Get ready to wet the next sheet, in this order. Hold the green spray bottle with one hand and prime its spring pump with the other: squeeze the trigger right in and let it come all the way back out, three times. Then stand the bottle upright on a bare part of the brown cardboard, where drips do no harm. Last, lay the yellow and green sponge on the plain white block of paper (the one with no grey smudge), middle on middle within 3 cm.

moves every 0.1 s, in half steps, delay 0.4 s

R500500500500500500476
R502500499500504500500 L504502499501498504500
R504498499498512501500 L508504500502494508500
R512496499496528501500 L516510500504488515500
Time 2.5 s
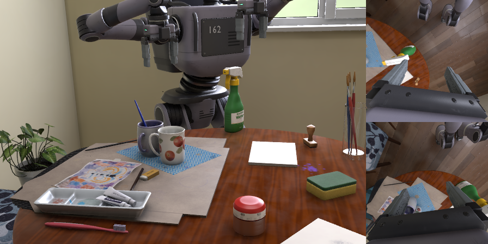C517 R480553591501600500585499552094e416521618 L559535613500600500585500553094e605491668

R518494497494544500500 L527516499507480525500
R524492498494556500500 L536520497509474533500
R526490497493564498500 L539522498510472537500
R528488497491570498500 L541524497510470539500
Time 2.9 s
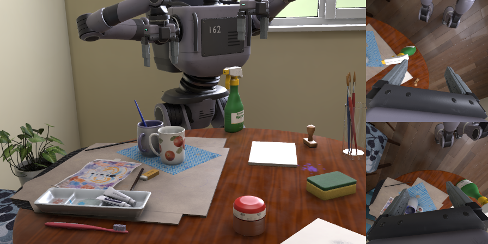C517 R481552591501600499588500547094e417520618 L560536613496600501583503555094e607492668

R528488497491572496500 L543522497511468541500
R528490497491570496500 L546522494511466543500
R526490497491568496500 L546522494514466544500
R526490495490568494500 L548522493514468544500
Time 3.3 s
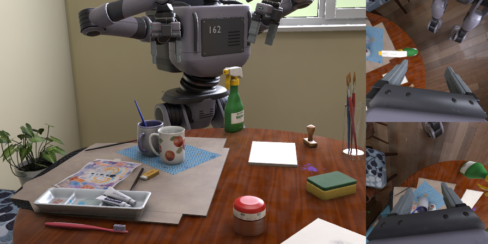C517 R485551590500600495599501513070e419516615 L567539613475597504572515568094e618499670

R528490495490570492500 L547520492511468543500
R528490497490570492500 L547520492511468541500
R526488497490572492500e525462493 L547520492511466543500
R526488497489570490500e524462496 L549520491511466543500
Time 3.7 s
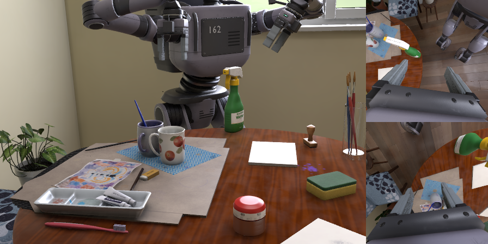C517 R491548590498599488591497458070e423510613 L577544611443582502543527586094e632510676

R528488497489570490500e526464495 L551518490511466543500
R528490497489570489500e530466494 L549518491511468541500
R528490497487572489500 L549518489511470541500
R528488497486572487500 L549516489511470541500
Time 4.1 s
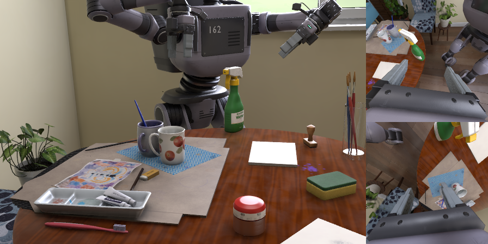C517 R497546589496598483559489420070e428503610 L587548609422562492513528595094e641522683

R528488497486570487500 L553518488511468541500
R526488497486570487500 L553518488510468539500
R526490497486570487500e535464501 L547516492510472537500
R528490497486568485500e536464505 L535512493508478529500
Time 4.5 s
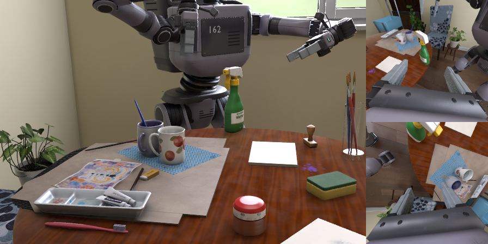C517 R503544588493597477512478403070e434496609 L598552607410538477484520597094e646533691

R528488497483568484500e536476497 L526508495505484519500
R530492496483568484500e539486490 L514502496503492510500
R532496496481570484500
R538500496479568485500
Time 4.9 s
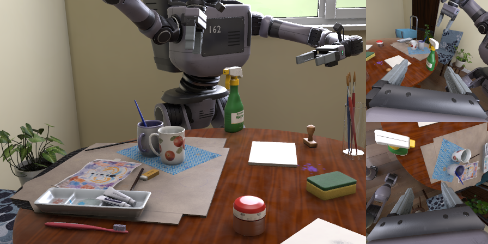C517 R509542587489596473462471412070e441489609 L608555605410515460460504591094e648543698

R542504495477568485500
R544508494477566485500
R544508494477562485500
R545508496476562486500e573474510
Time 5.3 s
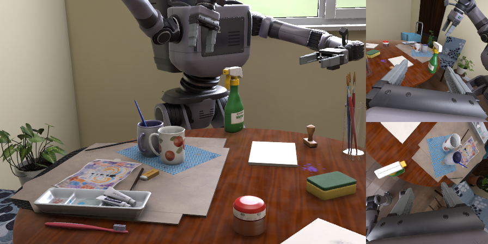C517 R515540587485593467422468445070e450484608 L611556604411511455455500589094e648546701

R545508496473564484500e578476512
R547508496473564484500e580482514
R547508496471564483500
R545510496471560483500
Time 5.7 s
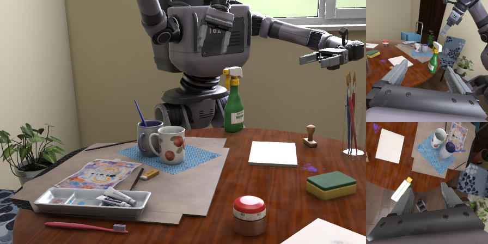C517 R525542586478589461404472492070e464479607 L610556604411511455455500589094e648546700

R541508497473552484500
R531506498480542489500
R520504499486528493500
R510502499491516496500
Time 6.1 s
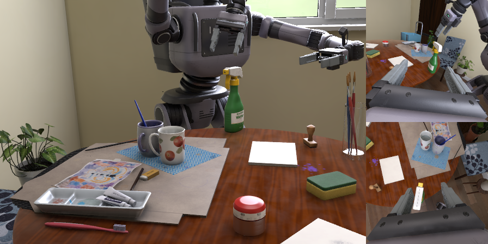C517 R534544585468584456409486540070e481475610 L610556604411511455455500589094e648546700

hold
R500500500
hold
hold
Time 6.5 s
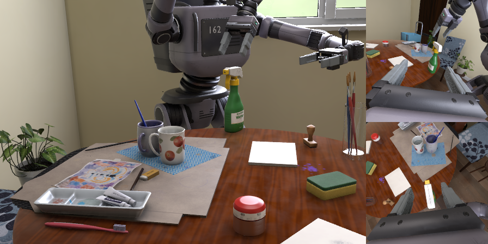C517 R540545584462581455423499564070e492475613 L610556604411511455455500589094e648546700

R500504500
R500510500
R499520502502498499500
R499532502
R499544502499496498500
R499556504
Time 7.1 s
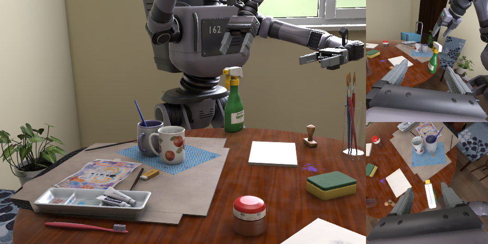C517 R540545584462581455424500565070e493475613 L611556605411511455455500589094e648546700

R498556507500496500500e508530475
R497550505e505532472
R499536502500498500500
R499524502500498500500
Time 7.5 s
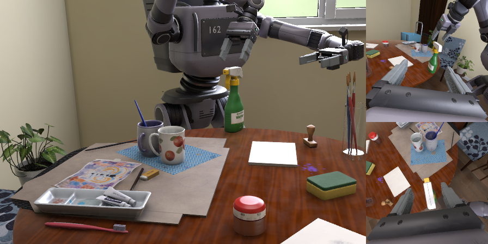C517 R540551585463581455423500563070e494477611 L610556604411511455455500589094e648546700

R501512502
hold
hold
R500500500500500500460
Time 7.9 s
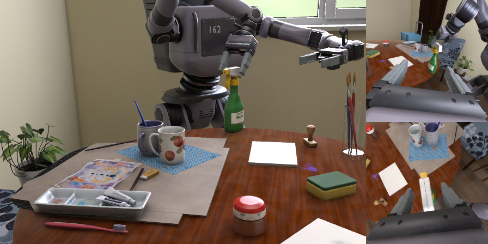C517 R539562586464581454421500562070e496482607 L610556604411511455455500589094e648546700

R500500500500500500460
R500500500500500500460
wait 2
R500500500500500500460
R500500500500500500470
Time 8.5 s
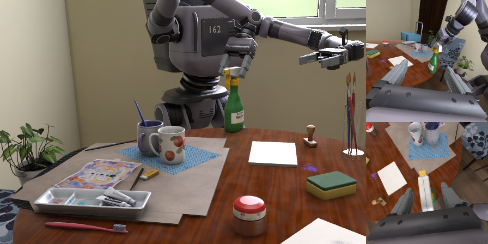C517 R539563586464581454421500561070e496483606 L610556604411511455455500589094e648546700

hold
hold
hold
R500492500
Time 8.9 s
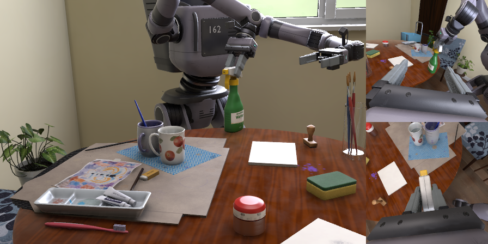C517 R540563586464581454421500561028e496483606 L610556604411511455455500589094e648546700

R500484500500498500500
R501470498499494498500
R505464497499490498500
R512462493500478500500 L496500499
R518470489498468501500 L488502495
R523482484498458501500 L471504485
R524490483500452500500 L455506477e491500482
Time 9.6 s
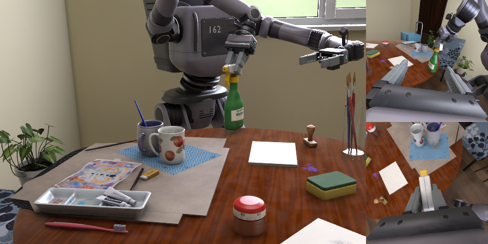C517 R540560586466581453419500559028e495482607 L611556604411511455455500589094e648546700

R526494483502450499500 L435508468e486502473
R526494483500448500500 L423506460e481504466
R526494483500448500500 L416508458
R527492485500448500500 L418508458
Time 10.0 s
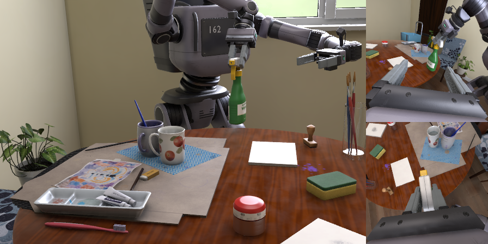C517 R544555583478581445407500537028e491479607 L607556602411511455455500589094e648546699

R527494486500448500500 L416510458
R527494486500450500500e462510489 L418510458
R524494488500454500500e464510491 L426508462
R520492490500460500500e469510492 L435506468
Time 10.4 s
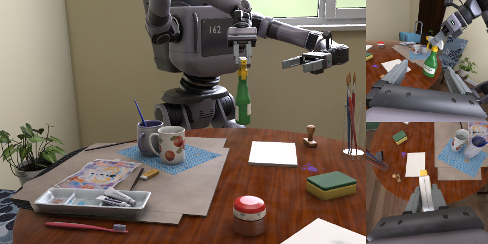C517 R549554579500581441400500501028e484480605 L591558594411511455455500589094e644547692

R515494494500470500500e475510492 L452504476
R510496497499480498500e484506496 L469504484
R506496498499490498500 L488502493
L496500499
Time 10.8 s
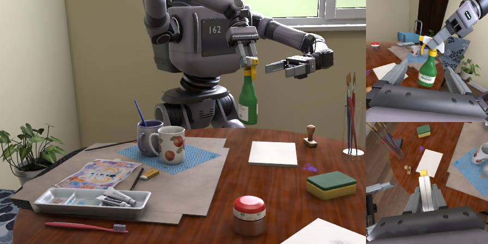C517 R554553576520581444406500466028e476483603 L574560586411510455455500589094e636549683

hold
hold
hold
L493500498
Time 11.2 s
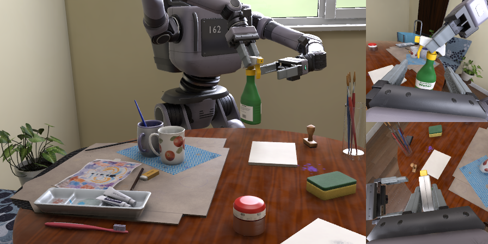C517 R556553575527581447411501454028e473485602 L568561583411511455455500589094e632550678

L486502493
L474504486
L464504481
L452504476
L447506473
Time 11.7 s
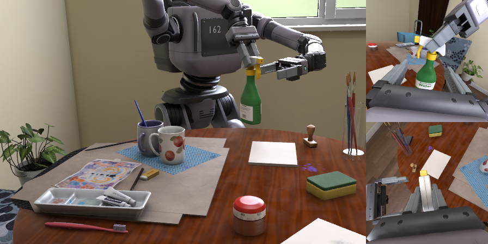C517 R556553575527581447411500455028e473485602 L568561583411511455455500589094e632550678

L450506476
L459504478500498500500
L471504485
L479502491
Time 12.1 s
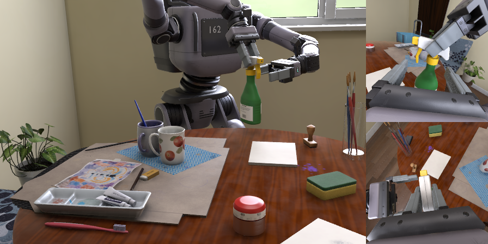C517 R556553575527581447411500455028e473485602 L559562578411510455455500589094e626550674

L490500494
hold
L500500500
L501500502498500501460
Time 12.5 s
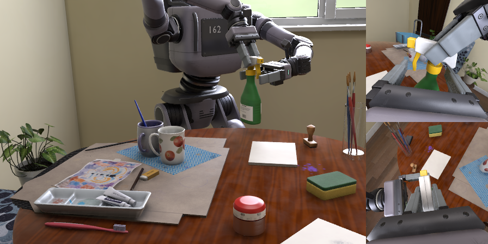C517 R556553575527581447411500455028e473485602 L552563575411510455455500589094e619551669

L501500502500500500460
L500500500500500500460
L500500500500500500460
L499498502500502500478
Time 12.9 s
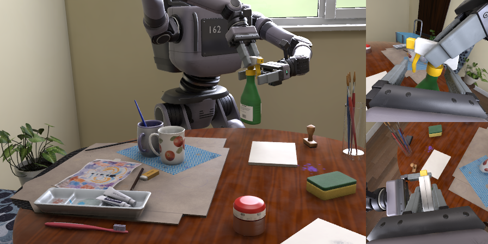C517 R556553575527581447411500455028e473485602 L551563574411510455454500589094e618551668

L500498500500500500500
L502500499500500500535
hold
hold
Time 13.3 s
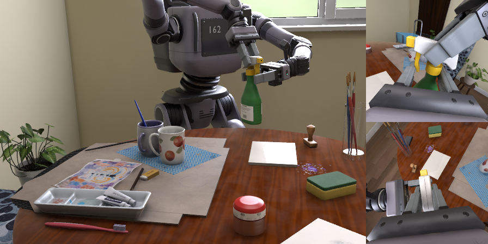C517 R556553575527580447411500455028e473484602 L551563574411510455454500589051e618551668

hold
hold
hold
L500498500500500500460
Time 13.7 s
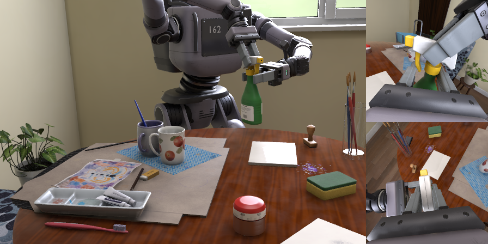C517 R556553576527581447411500455028e473484602 L551563574412510454454500589065e618551669

L500498500500500500460
L500500500500500500460
hold
hold
hold
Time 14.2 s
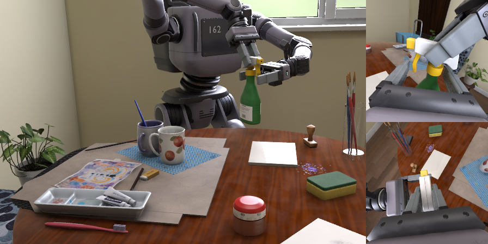C517 R556553575527581447411501455028e473485602 L551563574411510455454500589086e618551668

hold
L498498501500500500469
L502500499
hold
L502498499498500501536
hold
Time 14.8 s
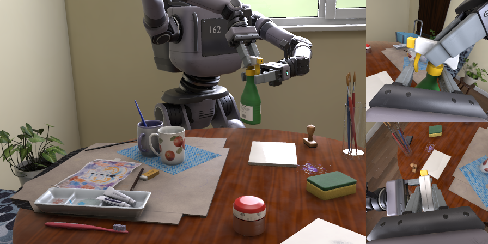C517 R556553575527580447411500455028e473485602 L551563574411510455455500589051e618551668

hold
hold
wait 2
L500500500499500498460
L500500500500500500460
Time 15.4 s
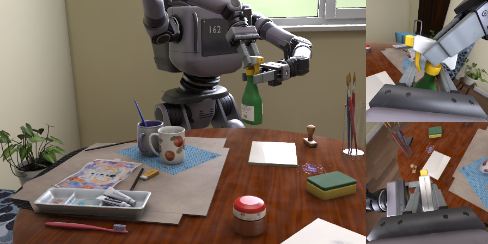C517 R556553575527580447411500455028e473484602 L551563574411510455455499589051e618551668

L500500500500500500460
hold
L501498502500500500462
L502498499
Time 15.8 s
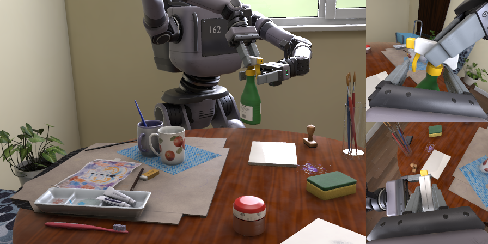C517 R556553575527581447411501455028e473485602 L551563574411510455455500589087e618551668

hold
hold
L501498498500500500540
L501498498499500498540
